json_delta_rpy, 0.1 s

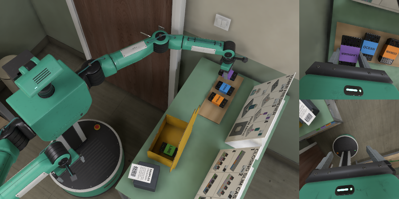R 396 -154 286, 0 0 -100, 0 -100 0, 110. L 539 856 69, 18 5 -98, 23 -97 -1, 56. Base. Camera 932 -167 1567, -36 34 -87, 73 69 -3

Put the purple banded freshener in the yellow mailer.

{"left": {"position": {"x": -11.7, "y": -9.1, "z": 18.8}, "rotation": {"roll": -0.1, "pitch": 0.0, "yaw": 0.2}, "grip": 0.44}}
